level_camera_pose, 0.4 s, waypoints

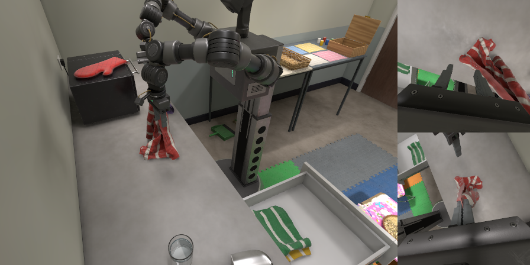R -212 489 1010, 13 88 -46, -97 2 -24, 2. L -158 579 799, 1 100 1, -56 -1 83, 50. Camera 1739, 0 63 78, 100 0 0
R447622503513588454403502476002 L461645450501600501444499583050

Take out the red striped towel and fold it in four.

R447608501513590460402505479000 L470643445505598520415494552050
